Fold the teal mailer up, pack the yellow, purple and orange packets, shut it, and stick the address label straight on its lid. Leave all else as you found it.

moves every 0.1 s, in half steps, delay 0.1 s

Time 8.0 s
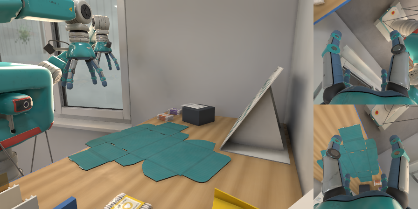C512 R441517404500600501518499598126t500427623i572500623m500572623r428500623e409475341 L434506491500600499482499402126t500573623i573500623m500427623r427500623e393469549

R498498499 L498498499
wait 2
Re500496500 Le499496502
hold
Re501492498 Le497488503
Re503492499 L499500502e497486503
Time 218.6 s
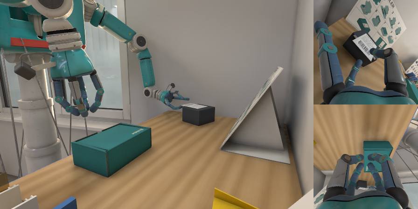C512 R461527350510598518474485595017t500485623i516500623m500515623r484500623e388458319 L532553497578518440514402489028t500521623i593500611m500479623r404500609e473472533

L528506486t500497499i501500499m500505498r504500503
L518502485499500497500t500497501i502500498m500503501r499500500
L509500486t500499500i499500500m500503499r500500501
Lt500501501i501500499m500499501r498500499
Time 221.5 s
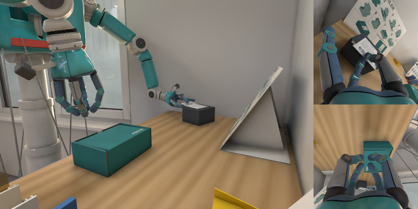C512 R461527349510598518474485595017t500485623i516500623m500515623r484500623e388458319 L538552494578515440512401490000t500505623i583500618m500495624r414500617e473475529

L493466508492500491500
L496462505493500489500
L496460505493500489500
L494462504492500491500
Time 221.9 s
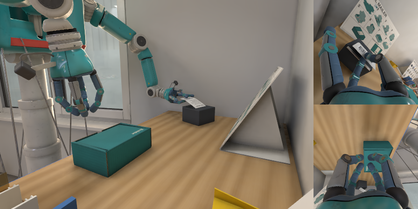C512 R461527350510598518474485595017t500485623i516500623m500515623r484500623e388458319 L537545495579507439506400495000t500505623i583500618m500495623r415500617e474472532

L496468505494500494500
L497478503496500494500
hold
hold
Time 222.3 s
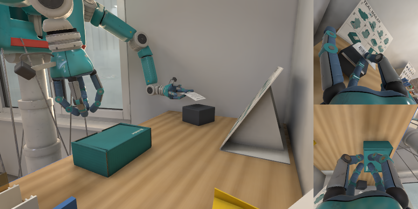C512 R461527350510598518474485595017t500485623i516500623m500515623r484500623e388458319 L537539496579500439500400500000t500505623i583500618m500495623r415500617e474469534

L495496484
L489496463
L484494435499496502500e514494477
L479494417e516496470
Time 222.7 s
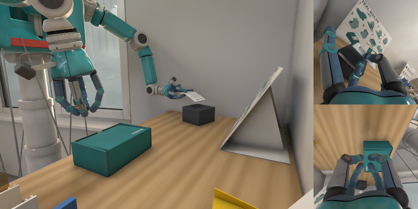C512 R461527350510598518474485595017t500485623i516500623m500515623r484500623e388458319 L536539492579500439500400500000t500505623i583500618m500495623r415500617e475469534

L473496411501494503500e513502468
L468496413501492503500e508506469
L458494418501490503500e504512470
L446496423501486503500e499518470
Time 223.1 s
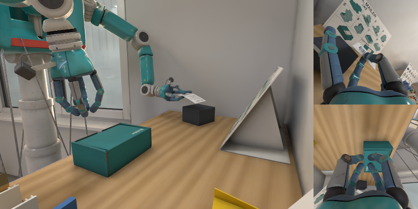C512 R461527349510598518474485595017t500485623i516500623m500515623r484500623e388458319 L531538474582502443502400499000t500505623i583500618m500495623r415500617e478469527

L431498430501484503500e496524469
L420498435501484503500
L415496440501484503500
L414496442501484504500
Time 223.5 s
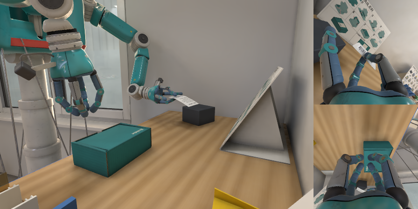C512 R461527349510598518474485595017t500485623i516500623m500515623r484500623e388458319 L517539459588505453504400498000t500505623i583500618m500495623r415500617e477473521

L416496442501482504500
L418496443501480504500e472546444
L417498445501478504500e466548438
L418498447501478504500e458550437
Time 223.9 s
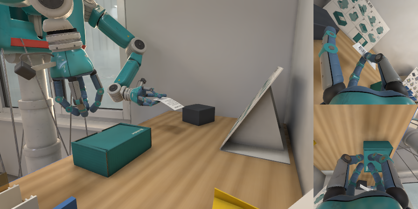C512 R461527350510598518474485595017t500485623i516500623m500515623r484500623e388458319 L499538446593509465508400498000t500505623i583500618m500495623r415500617e472482512

L415498451501478504500e443556445
L413496452501478504500e424564458
L410498453501476504500e405570464
L412498456501478504500e392566464
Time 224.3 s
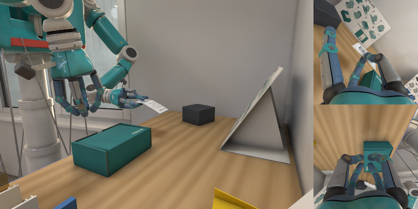C512 R461527349510598518474485595017t500485623i516500623m500515623r484500623e388458319 L482539436597513481513401499000t500505623i583500618m500495623r415500617e460494500

L410496459503478505500e384554461
L413496463503480505500e383542459
L432498471501484503500e404528466
L453498482500490500500e432516477
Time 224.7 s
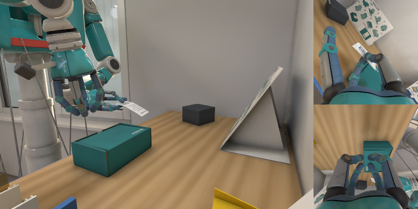C512 R461527349510598518474485595017t500485623i516500623m500515623r484500623e388458319 L463539427599517498517401500000t500505623i583500618m500495623r414500617e436506492

L477498492500496500500e466506489
L492498497
hold
hold
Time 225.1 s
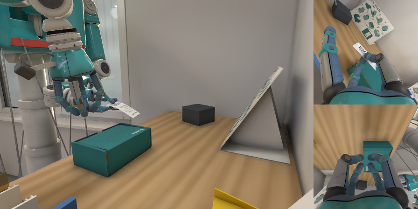C512 R461527350510598518474485595017t500485623i516500623m500515623r484500623e388458319 L457539424598518503518402500000t500505623i583500618m500495623r414500617e427508489

R499498502
R501498504 B501500498
R500496506 L498498499 B501500495
R500496506500498500500 L497498495 B502500490
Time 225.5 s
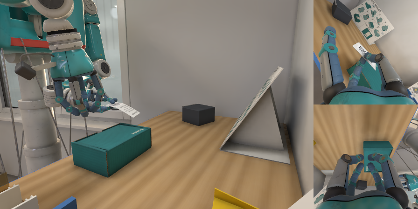C512 R461527350510598518474485595017t500485623i516500623m500515623r484500623e388458320 L457539424598518503518402500000t500505623i583500618m500495623r414500617e427508489

R497498509 L494496492500502500500 B503500487
R498498512500498500500 L494496492500504500500 B504499484
R503496516500496500500 L496498492 B504499483
R506496519500494500500 L496498492500502500500 B504498482
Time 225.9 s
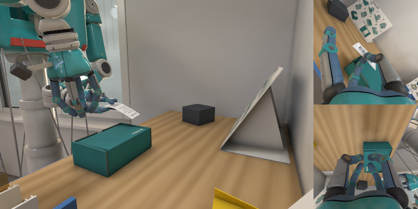C512 R459527349510598518476485596017t500485623i516500623m500515623r484500623e386458319 L457539420598518498518402499000t500505623i583500618m500495623r414500617e429508486

R509498524501494498500 L496498492 B505497480
R511498525501494498500 L496496494500502500500 B506497479
R514498528500492500500 L496496494 B506496480
R520496530500490500500 B506495480
